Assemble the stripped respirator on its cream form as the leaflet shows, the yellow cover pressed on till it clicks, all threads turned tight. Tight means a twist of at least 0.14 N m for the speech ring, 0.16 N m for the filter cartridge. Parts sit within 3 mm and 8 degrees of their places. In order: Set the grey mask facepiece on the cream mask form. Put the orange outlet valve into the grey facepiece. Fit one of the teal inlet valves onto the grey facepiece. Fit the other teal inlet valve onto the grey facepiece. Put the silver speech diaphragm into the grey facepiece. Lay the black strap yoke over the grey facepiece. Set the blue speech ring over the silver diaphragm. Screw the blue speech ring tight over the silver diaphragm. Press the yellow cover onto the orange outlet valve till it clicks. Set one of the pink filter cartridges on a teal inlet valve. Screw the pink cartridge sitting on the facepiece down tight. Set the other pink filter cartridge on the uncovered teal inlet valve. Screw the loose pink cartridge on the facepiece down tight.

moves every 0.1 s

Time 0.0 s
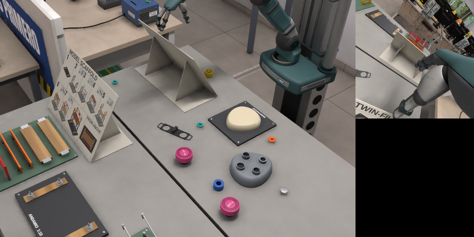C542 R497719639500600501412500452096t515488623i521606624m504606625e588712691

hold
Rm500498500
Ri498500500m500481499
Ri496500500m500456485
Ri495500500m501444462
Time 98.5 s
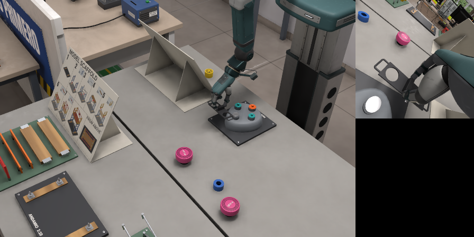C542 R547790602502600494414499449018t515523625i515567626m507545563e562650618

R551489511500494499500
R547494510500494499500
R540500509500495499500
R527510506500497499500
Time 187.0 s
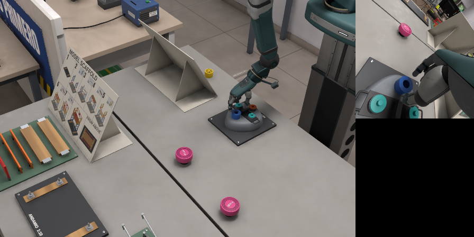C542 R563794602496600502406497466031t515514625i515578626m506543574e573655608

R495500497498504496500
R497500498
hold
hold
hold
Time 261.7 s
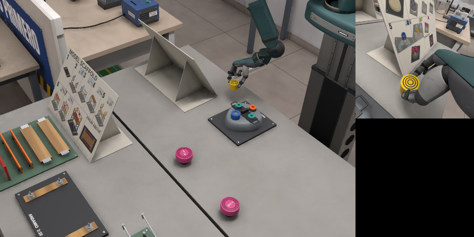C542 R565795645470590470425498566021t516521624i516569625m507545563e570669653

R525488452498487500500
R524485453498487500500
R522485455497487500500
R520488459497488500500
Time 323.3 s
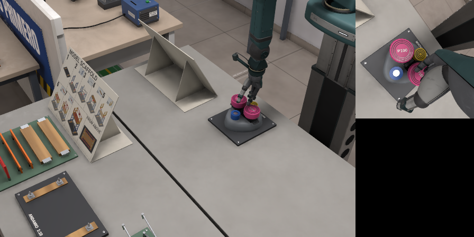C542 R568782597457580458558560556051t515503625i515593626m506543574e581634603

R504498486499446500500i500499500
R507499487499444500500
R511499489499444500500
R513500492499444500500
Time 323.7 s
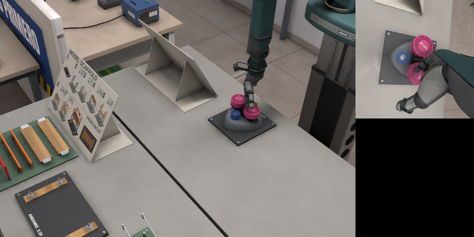C542 R573781590508580441491560580052t515501624i515592625m506544574e582634602

R514500495499444500500
R515500498500443500500
R515500502500444500500
R514500505500444500500
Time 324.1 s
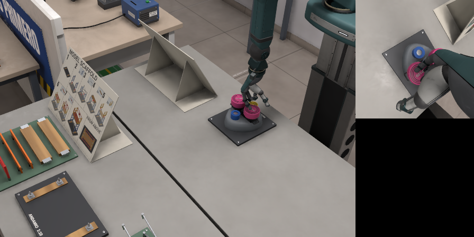C542 R580781590547580462439560552052t515501624i515592625m506544574e582634601

R513500507500444500500
R510500509499446502500
R503503508497458509500
R497506506495471517500
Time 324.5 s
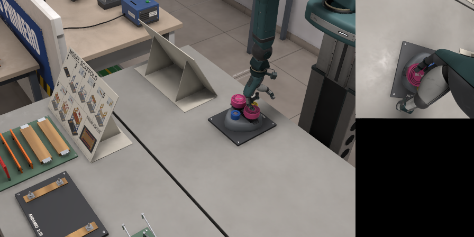C542 R585782595555583508418556485052t515501624i515592625m506544574e583634601

R494508504494478521500
R494508504495479522500
R494508504497479523500
R494509504499480524500
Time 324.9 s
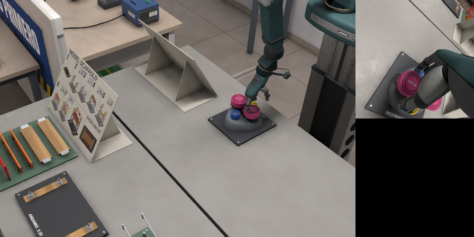C542 R581785597526596515415530457052t515501624i515592625m506544574e580640600

R495510504500481525500
R495511504501483524500
R497511503501490515500
R500511501
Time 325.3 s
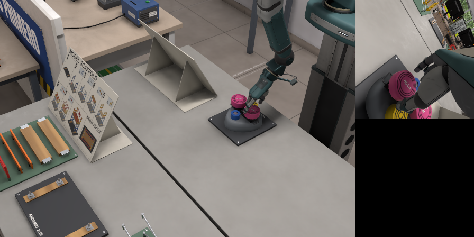C542 R577790599486597518425501434052t515501624i515592625m506544574e577654599

R500511500500499501500
R500510500
R500506501
R500503501
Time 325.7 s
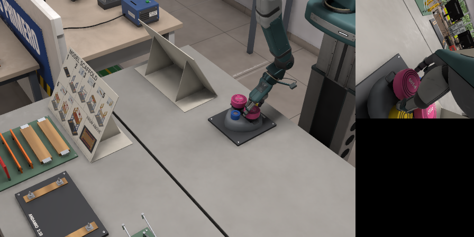C542 R578794599485597518425501433052t515501624i515592625m506544574e576659599

R500501500
hold
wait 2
Rt500506500i500495500
hold
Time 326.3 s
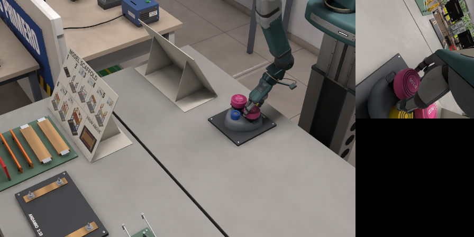C542 R578794599485597518425500434051t515502624i515591625m506544574e576659599

Ri500495500
Rt500505500i500495500
Rt500505500i500495500
Rt500505500i500501500
Rt500503500i500497500
Rt500508500i500491500m501500497
Rt501513499i501484499
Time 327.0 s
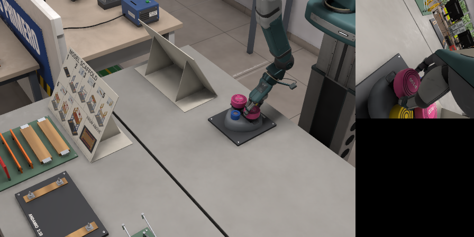C542 R578794599485597518425500434041t515509624i515586625m506544574e576659599

Rt500514499i501484499m500500497
Rt500515499i501484499m500500497
Rt501515499m500500497
Rm500500497
Rm500500497
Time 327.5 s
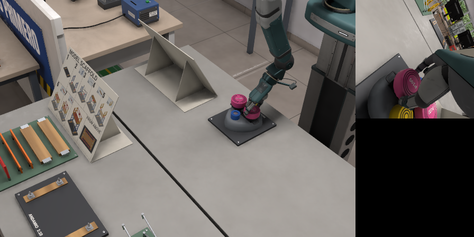C542 R577794599485597518425500434040t515509624i515585625m506544568e576659599

hold
Rm500500497
hold
R500500501m500500497
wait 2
R499500501497506498500
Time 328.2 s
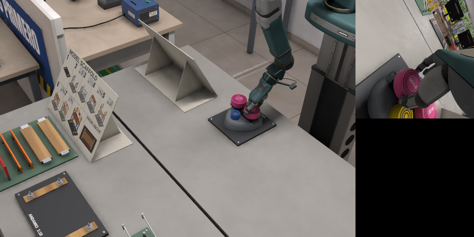C542 R577794599485597518425500433040t515510624i515585625m506544564e576659599

R499500502494511495500
R499500502493513495500
R498500502493513495500
R498500502493514495500
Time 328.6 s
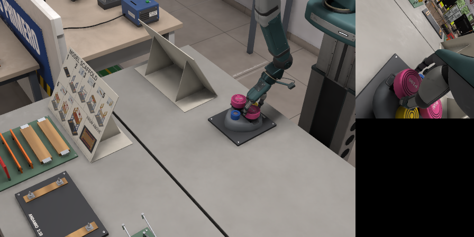C542 R577794599493599511416500446040t513510624i516585625m506544563e575658600

R499500503492514496500
R499500503492514496500t505515499m500501499
R499500504492514496500
R499500504492514497500
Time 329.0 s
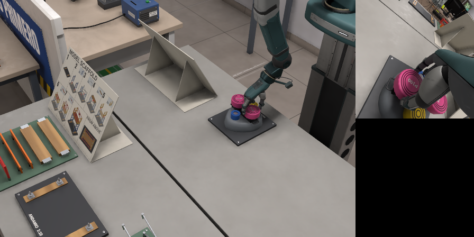C542 R577794599501600499407501464040t512510624i516585625m506545563e574658602

R499500504492514498500
R499500504491514498500t507515499
R499500504491514498500
R500501504491514499500t510515499
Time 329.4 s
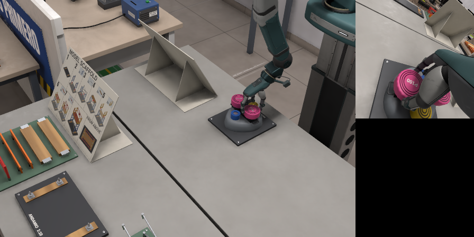C542 R577794599503599486401500483040t510510624i516585625m506545563e574660604

R500501503491512499500t512515499
R499500503495508499500
R499500504
hold
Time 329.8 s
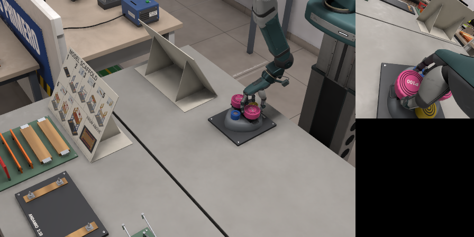C542 R577794599502597476400501496040t512510624i517585626m506545563e573662605

hold
R499500503504496500500t511515499i498484499
R500500502508490501500
R500500501510487501500
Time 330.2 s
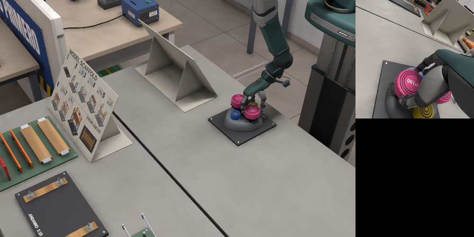C542 R577794599502599484401500485040t517510624i515585626m506545563e574661604

R500500501509488501500
R500500502505493501500t504514499i500484499
R501500502502498500500
Rt499514499
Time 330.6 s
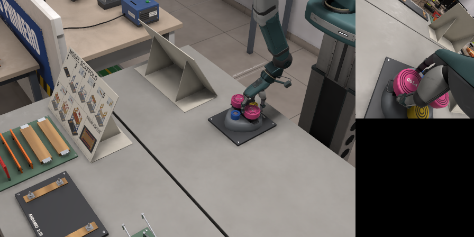C542 R577794599502600491403500475040t521511625i514585625m506545563e574659603

hold
R500500501t499510499i501488499
Rt500504500i500496500
Rt501499500i500501500
Rt501497500i500503500
Rt501495500i500505500
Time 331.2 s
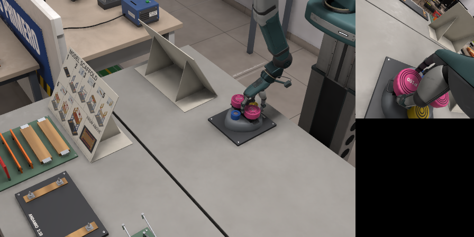C542 R578794599502600491403500476043t521509625i514587625m506545563e574659603

Rt497487500i500511500m500499505
Rt496489500i501509500m500498507
Rt495493500i501504500m500499508
Rm500500506
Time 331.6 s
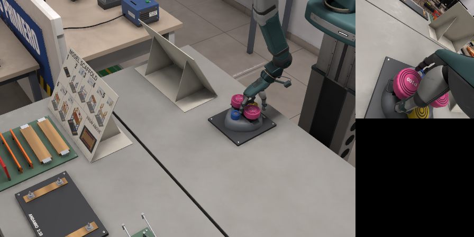C542 R578794600503600491403500476058t517497625i514597625m506543569e574659604

R500499500m500500505
R500498500
R500490500
R499482501501498500500
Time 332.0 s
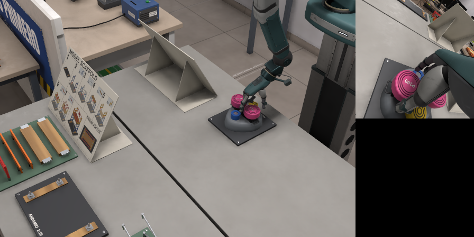C542 R577792600502600491403500476058t516497625i515596625m506543574e574657604

R496480501504495500500
R492481500507492499500
R490482499509489499500
R489482499510487499500
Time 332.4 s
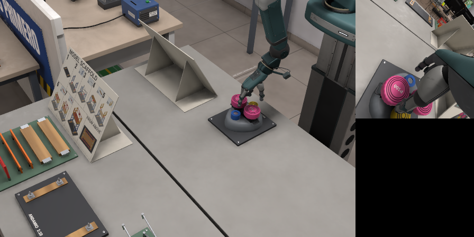C542 R574783600503600503407504463058t516497625i515596625m506543574e576645605

R488479499510487499500
R488476499510487498500
R488477500510486498500
R488479500509486499500
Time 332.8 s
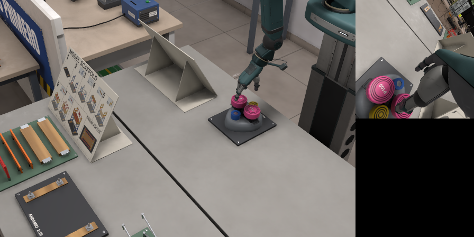C542 R569773600503598519417513445058t516497625i515596625m506543574e582630607

R487478500509486499500
R488477501509486498500
R490482501508488498500
R492489501506491499500
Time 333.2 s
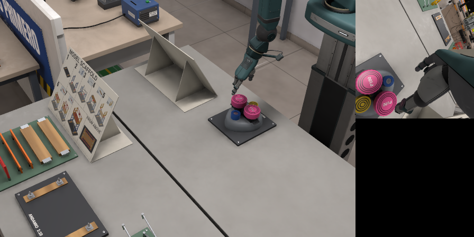C542 R564765601500595530429521433058t516497625i515596625m506543574e588620609

R495495501503495499500
hold
R499500500
R500500500500500500500
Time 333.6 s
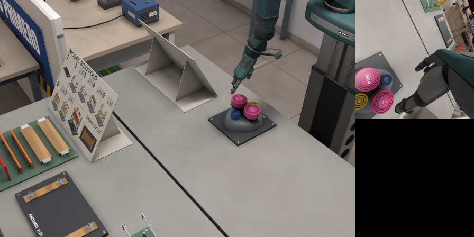C542 R563763601500594533432524431058t516497625i515596625m506543574e588618610

hold
hold
hold
hold
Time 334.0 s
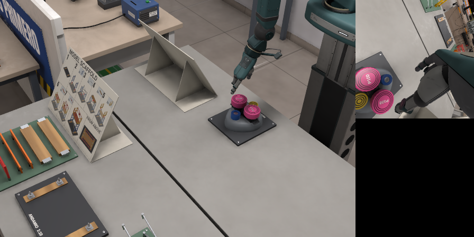C542 R563763601500594533432524431058t516497625i515596625m506543574e588618610

hold
hold
hold
hold
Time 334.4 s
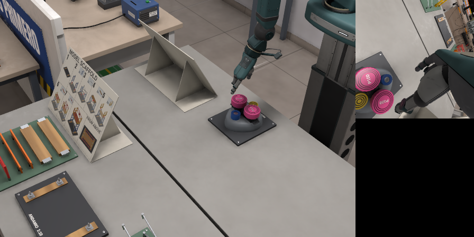C542 R563763601500594533432524431058t516497625i515596625m506543574e588618610

done
